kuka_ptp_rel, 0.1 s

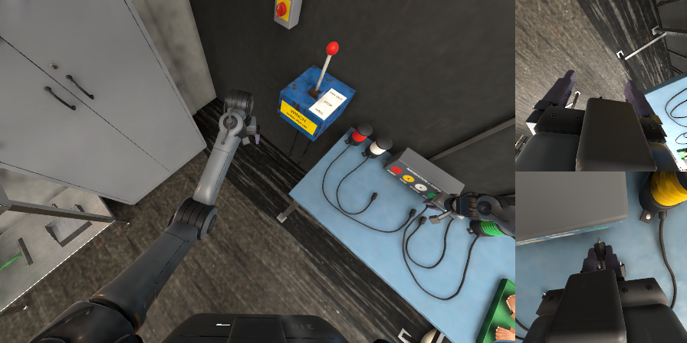R joints 72 81 -117 68 -31 0 129, 378 -744 57, 25 -24 -94, -70 -72 0, 18. L joints 40 -11 -16 67 5 -108 14, 609 61 183, 0 0 -100, 0 -100 0, 94. Torso joints 555. Base. Camera 216 1 813, 37 1 -93, 2 -100 0

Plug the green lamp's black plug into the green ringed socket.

R: PTP_REL {A1 -0.09, A2 -0.30, A3 0.04, A4 -0.65, A5 -0.02, A6 0.39, A7 -0.09}
R: GRIP(0.0)
L: PTP_REL {A1 -0.04, A2 0.01, A3 -0.01, A4 0.06, A5 0.00, A6 -0.03, A7 0.00}
